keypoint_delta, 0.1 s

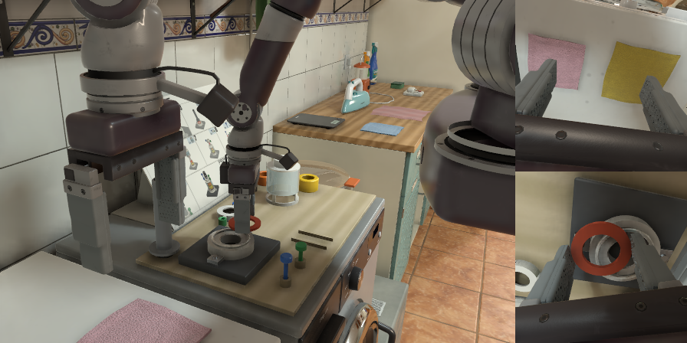R -19 402 811, 1 100 1, -11 1 -99, 64. L -113 208 387, 0 100 0, -46 0 -89, 94. Base. Camera 1339, 1 35 94, 100 -2 0

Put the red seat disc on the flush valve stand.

R476501479495500490501499507 L500500500 B500500500
